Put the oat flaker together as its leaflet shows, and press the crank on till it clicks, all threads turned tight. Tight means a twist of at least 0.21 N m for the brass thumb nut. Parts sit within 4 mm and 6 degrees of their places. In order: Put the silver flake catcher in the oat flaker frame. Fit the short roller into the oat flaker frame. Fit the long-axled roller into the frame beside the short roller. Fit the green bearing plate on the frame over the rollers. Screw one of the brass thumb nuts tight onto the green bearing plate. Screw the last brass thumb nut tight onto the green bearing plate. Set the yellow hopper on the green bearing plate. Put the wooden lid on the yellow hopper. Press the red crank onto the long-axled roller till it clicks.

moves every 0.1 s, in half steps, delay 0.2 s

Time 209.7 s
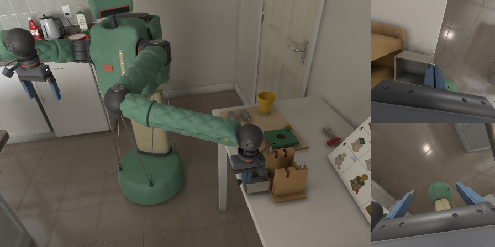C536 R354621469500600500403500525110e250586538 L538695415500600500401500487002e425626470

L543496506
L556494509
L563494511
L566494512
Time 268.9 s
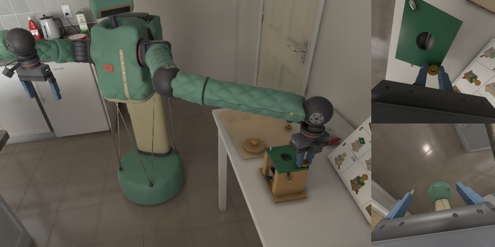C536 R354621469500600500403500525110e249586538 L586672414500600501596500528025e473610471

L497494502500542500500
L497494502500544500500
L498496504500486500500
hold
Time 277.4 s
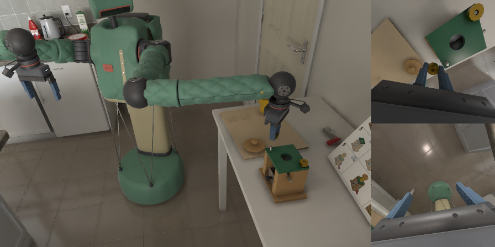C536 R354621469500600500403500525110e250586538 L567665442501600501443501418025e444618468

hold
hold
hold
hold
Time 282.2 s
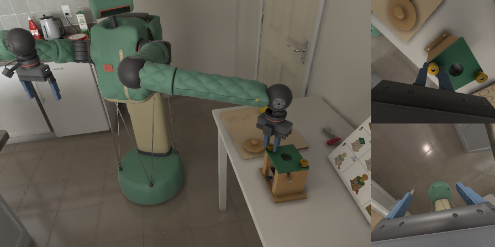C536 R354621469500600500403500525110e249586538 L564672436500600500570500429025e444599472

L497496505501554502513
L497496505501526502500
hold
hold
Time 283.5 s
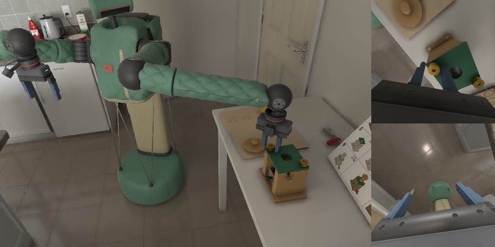C536 R354621469500600500403500525110e250586538 L563672436500600501585500447038e443601471

L500496503500386500500
L498496501500388500500
L500496503500388500500
L497496502500388500500
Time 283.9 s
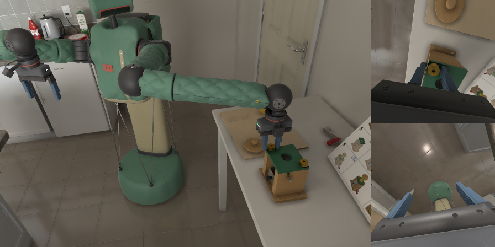C536 R354621469500600500403500525110e250586538 L563672436500600501596500528038e443607470

L500496503500390500500
L500494503500390500500
L498496504500388500500
L497496502500388500500
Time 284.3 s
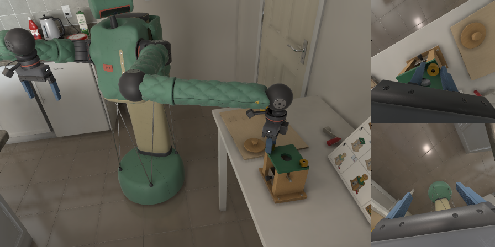C536 R354621469500600500403500525110e250586538 L563672436499600500545500589038e443611469

L498496501500388500500
L500494503500388500500
L500496503500388500500
L500496503500388500500
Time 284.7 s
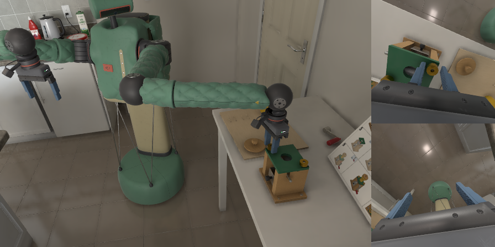C536 R354621469500600500403500525110e250586538 L563672436499600500464500593038e442615469

L498496504502388499500
L498496504500386500500
L498496501500388500500
L500494503500390500500
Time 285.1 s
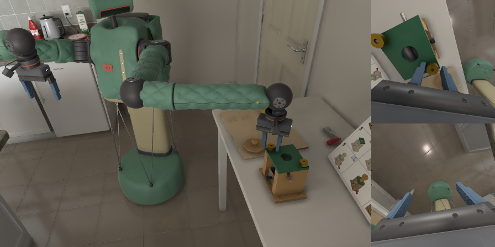C536 R354621469500600500403500525110e250586538 L563672436500600499412500547038e442618468

L500496503500388500500
L498496504500388500500
L498496504500416500500
L500494503500448500476
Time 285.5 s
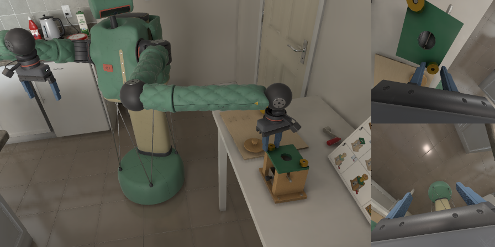C536 R354621469500600500403500525110e250586538 L563671436500600500410500456038e442621468

L500496503500476500500
hold
L497496502500498500500
hold
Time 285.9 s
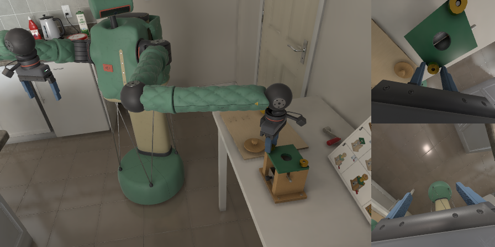C536 R354621469500600500403500525110e250586538 L563671436500600500437500422035e442622468

hold
hold
hold
L500494503500546500500
L500494503500592500500
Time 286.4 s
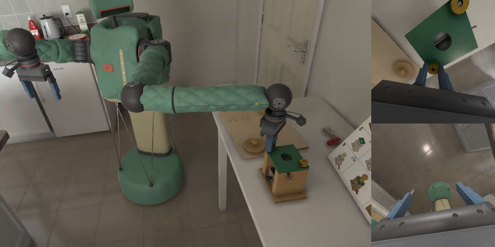C536 R354621469500600500403500525110e250586538 L563672436500600500438500422025e442622468

L498494501499612498500
L498494501498614501500
L496494501498612501500
L497496502500614500500
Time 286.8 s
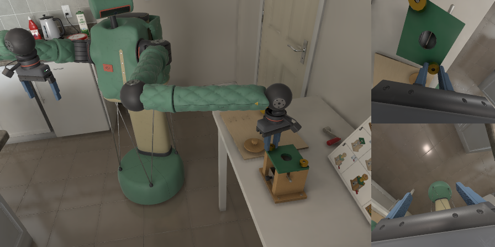C536 R354621469500600500403500525110e250586538 L564672436501600500406500465025e442621468

L496496501500610500500
L496496501498614501500
L494496502498614501500
L494496502500614500500e501488502
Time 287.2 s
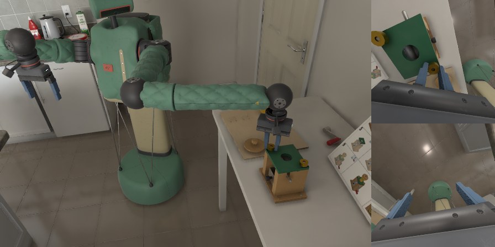C536 R354621469500600500403500525110e249586538 L564672436500600500415500553025e442619468

L494496502498612501500
L492496503500608503500
L492496503501582502500
L492494503500556503500
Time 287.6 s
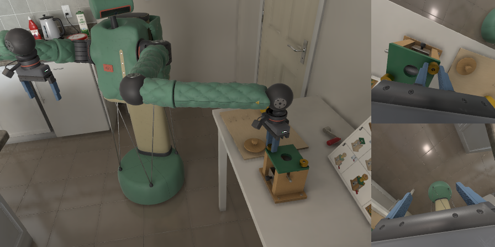C536 R354621469500600500403500525110e249586538 L564672436500600500473500596025e442614469

L491494505500540503500
L492494506501538502500
L492494506501538502500
L492494506501540502500
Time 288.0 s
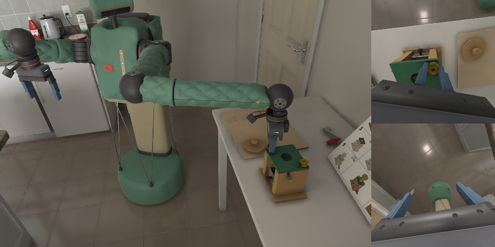C536 R354621469500600500403500525110e249586538 L564672436500600500524500597025e442612469

L492496506501568502500
L492496506501596502500
L492496506501608502500
L493496508501610502500
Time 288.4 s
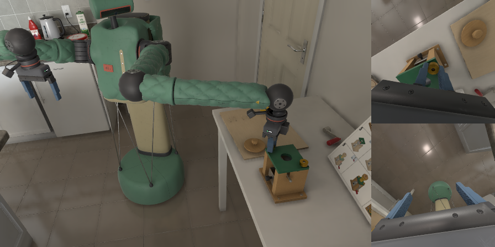C536 R354621469500600500403500525110e249586538 L564672435500600500554500584025e442611470

L493496508501614502500
L493496508501612502500
L495496507503612500500
L495496507503610500500
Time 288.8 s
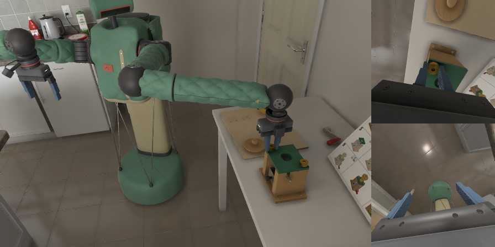C536 R354621469500600500403500525110e249586538 L564672435500600500600500507025e443606470

L496496508501614502500
L496496508501614502500
L498496507500612500500
L498496507500606500500
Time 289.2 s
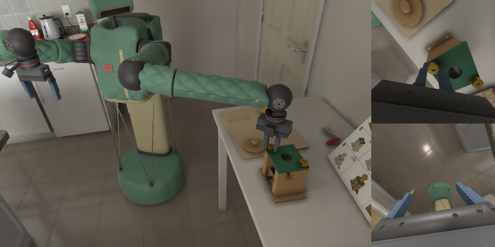C536 R354621469500600500403500525110e249586538 L563672435500600500573500432025e443601472

L498496507502578499500
L499494506502546499513
L498494504500520500500
hold
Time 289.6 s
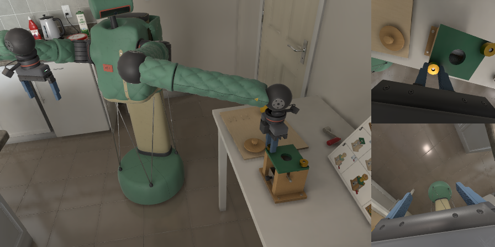C536 R354621469500600500403500525110e249586538 L563672436501600500516500401025e445595473

L498496504
L498498504502492499500
L498498501502454499500
L498496501500412500500
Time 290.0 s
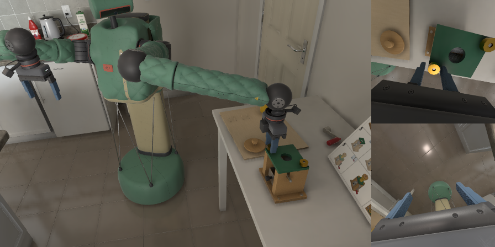C536 R354621469500600500403500525110e250586538 L563672436500600500511500401038e445594474

L498496501500392500500
L498496504500388500500
L498496504500386500500
L500494503500386500500
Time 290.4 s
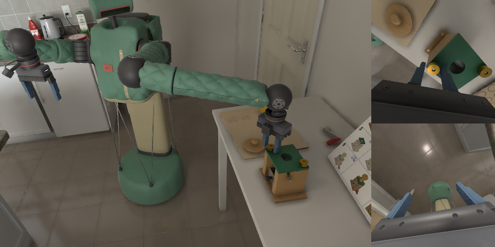C536 R354621469500600500403500525110e250586538 L563672436500600501567501426038e444599472

L500496503500386500500
L500496503499390498500
L498496504499390498500
L497496502500386500500
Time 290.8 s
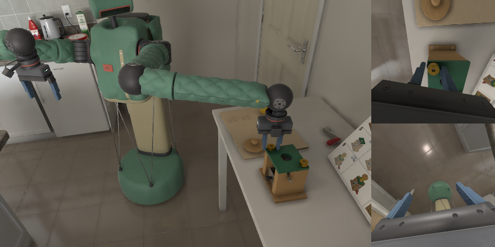C536 R354621469500600500403500525110e250586538 L564672436500600501600500500038e443605471

L498496504500388500500
L500498503500388500500
L498496501500386500500
L500494503500388500500
